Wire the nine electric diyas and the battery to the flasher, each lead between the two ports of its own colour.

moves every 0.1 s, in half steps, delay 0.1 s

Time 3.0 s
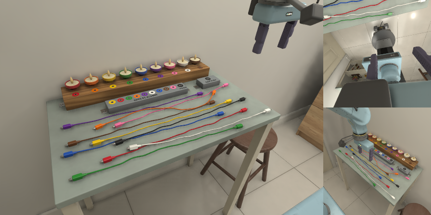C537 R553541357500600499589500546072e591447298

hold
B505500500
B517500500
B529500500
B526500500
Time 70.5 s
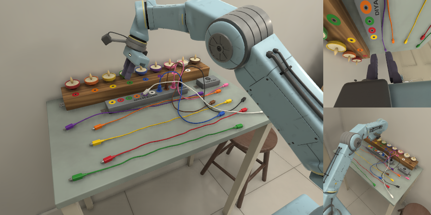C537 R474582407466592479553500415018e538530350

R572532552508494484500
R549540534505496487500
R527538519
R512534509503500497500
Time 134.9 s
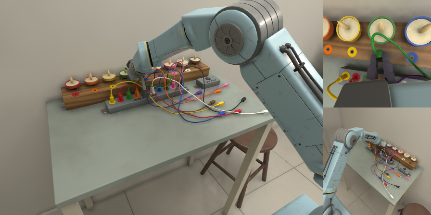C537 R468600425457577548574499568011e536525342

hold
R501496498500500500510
R501496498500500500504
R501494498494498493500
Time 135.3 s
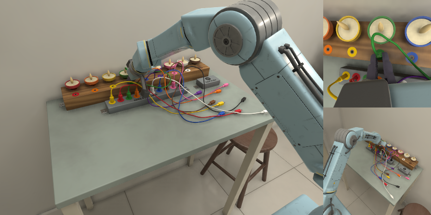C537 R468599424457577548574499568016e536525342

R501494496482498485500
R502488494475500477500
R503482493472500474500
R505472491472500474500e490534526
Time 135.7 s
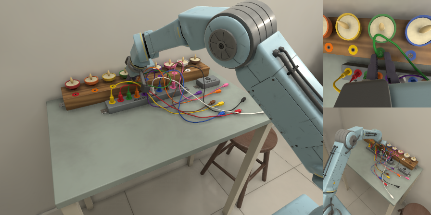C537 R469597424467587536573500568015e533529344

R511462489473502475500e495534530
R520452488476500478503e501526526
R536440480486496482500e513492505
R561434476491490484500e531456486
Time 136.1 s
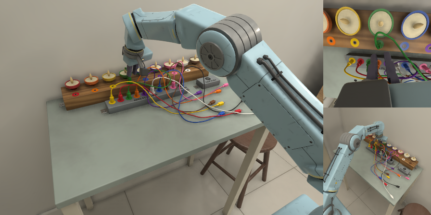C537 R471589422481596521573499568015e532534348

R589440470493482478500
R610458470490476470500
R620472467489474468500
R624482469489474468500
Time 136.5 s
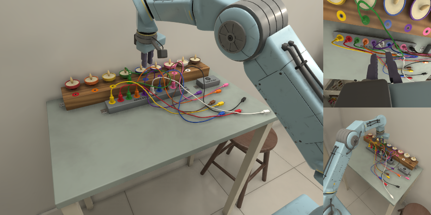C537 R492576415498599513562491578018e543519342

R628490468490472466500
R627496470490472466500
R626500469490472466500
R627504470490472466500
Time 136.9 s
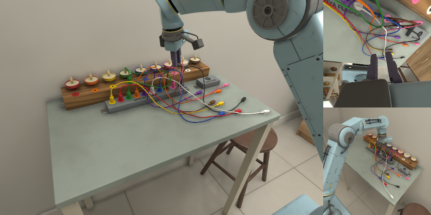C537 R516574409517598508544485588018e550511337

R627508472490472466500
R629512473490472466500
R625518471490474466500
R625524471490474466500
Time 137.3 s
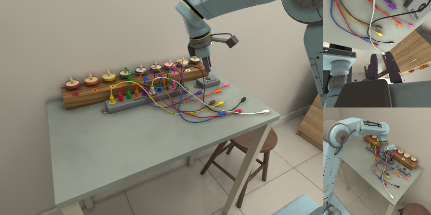C537 R546576403542590507518484597018e561502329

R620530472489472468500
R618538473489472468500
R613550475491472467500
R602560480491474469500
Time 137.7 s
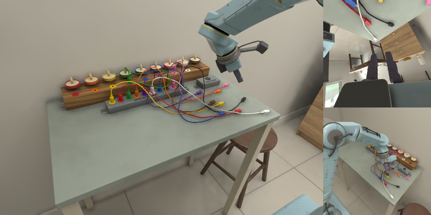C537 R573583397561578511495490599018e566499326

R584568483492476471500
R565570489492480476500
R539562494494486483500
R520548497497492490500e469524524
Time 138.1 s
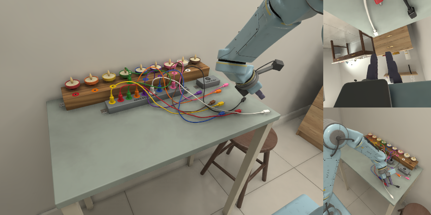C537 R589597394573566518478499597018e561503332

R509536499e476518517
R504524500
R504512501
R500504500
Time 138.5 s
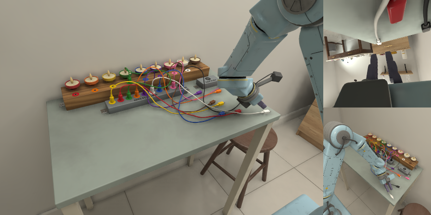C537 R592604394575564519475500597018e558506335

hold
hold
R514506503
R529514507497502501500
R533522509
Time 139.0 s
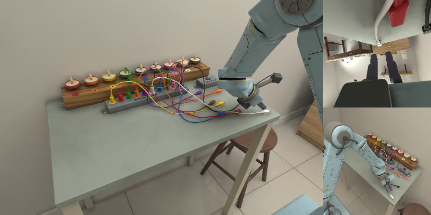C537 R594605394575564519475500597018e558506337

R526524506500502500500
R516520502500502500500
R512516502
R506514502
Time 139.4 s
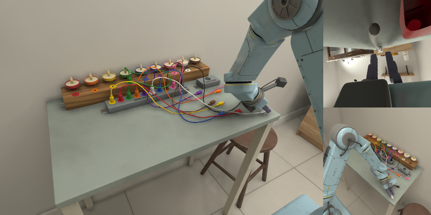C537 R599609395575564517477501597018e558509341

R502510501
R503504499
hold
R500500500
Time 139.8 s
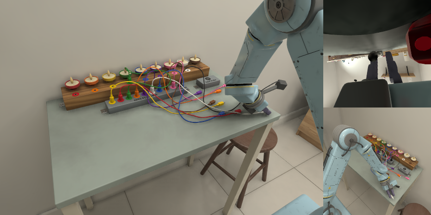C537 R599611395575564517477501597018e558510342

R499500502500500500482
hold
R500500500
hold
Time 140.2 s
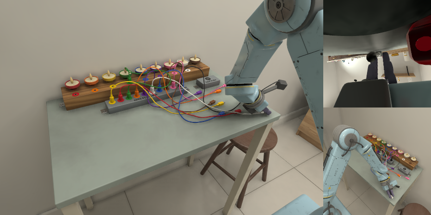C537 R599611396575564517477501597011e558510342

hold
hold
R500484500499500502500
R497466503502502505500
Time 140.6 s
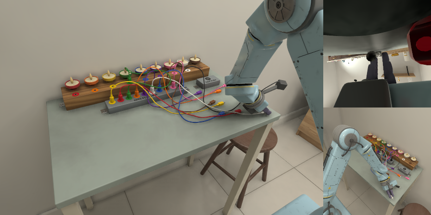C537 R599611395575564517477501597011e558510342

R491444507506510517500
R481430516508516529500
R468418528512522541500
R452416541514526546500
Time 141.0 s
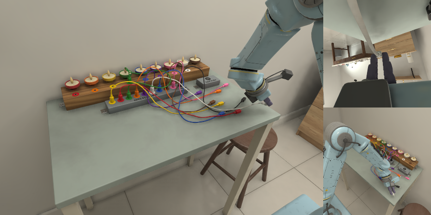C537 R597600397567573515484495599011e566502335

R439420553515526549500
R429432561515526549500
R423446567515526549500
R419456570515526549500
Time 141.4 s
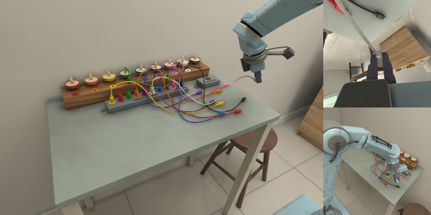C537 R584583408540590513507482598011e576497330

R416466573513526548500
R415474576515526549500
R411484579515526549500
R412492577515526549500
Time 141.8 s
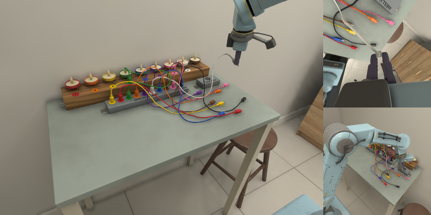C537 R564574426505598520536479591011e577502340

R411502579515526551500
R412512582515526551500
R415528581515528549500
R418542578515528549500
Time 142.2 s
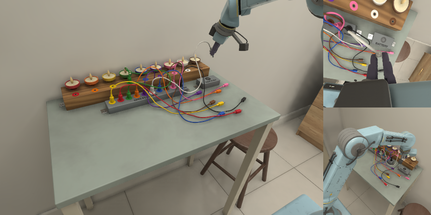C537 R547574440478593530556487581011e577507348

R432554564514524542500
R451558548511520532500
R469554531508512518500
R483546517503504508500
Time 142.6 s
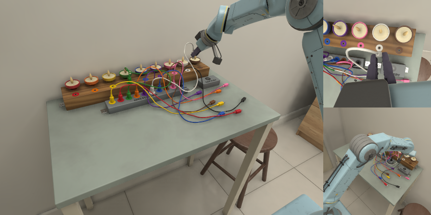C537 R531585455457578545573500569011e576516359

R490536509
R496524505
hold
R500506500
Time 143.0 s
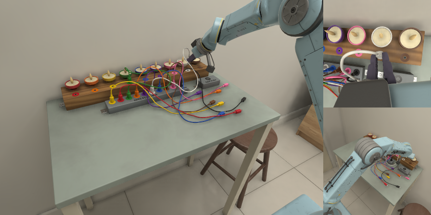C537 R529591457456577546573501568011e576519362

hold
hold
R500510496501500498500
R500522494
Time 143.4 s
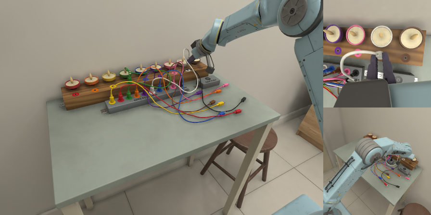C537 R529592457456577546573501568011e576519362

R500524496
R501520498
R500516500
R500518500
